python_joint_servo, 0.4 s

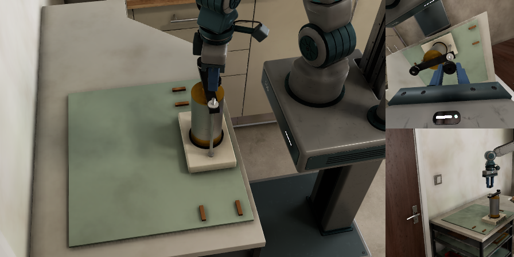R joints 70 17 107 115 -18 71 -118, 384 143 310, 0 -1 -100, 31 95 -1, 29. Torso joints 610. Base. Camera 580 893 1059, -13 -63 -76, -98 19 0
arm.servo_j([1.220, 0.294, 1.859, 2.014, -0.306, 1.234, -2.065])
arm.gripper.move(0.029)
torso.move(0.610)
base.move(0.000, 0.000, 0.000)

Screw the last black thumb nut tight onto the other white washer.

arm.servo_j([1.192, 0.287, 1.823, 2.032, -0.303, 1.205, -2.068])
arm.gripper.move(0.000)
